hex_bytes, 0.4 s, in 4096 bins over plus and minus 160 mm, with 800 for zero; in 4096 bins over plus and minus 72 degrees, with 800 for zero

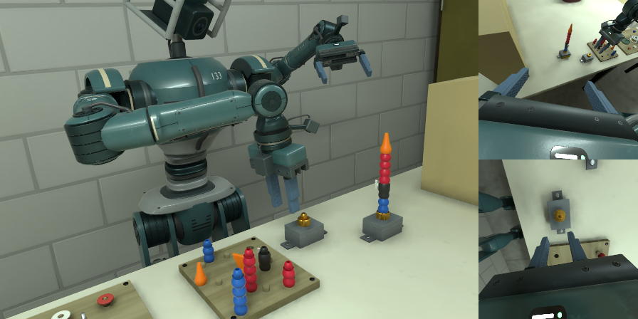R 68 298 669, 13 99 5, 62 -4 -78, 36. L 285 97 1036, 7 56 -82, -100 8 -3, 110. Base. Camera 1388, -2 29 96, 100 7 0

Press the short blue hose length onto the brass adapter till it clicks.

6C579D7A87BC8809B1ABC800800800800800800000800800800
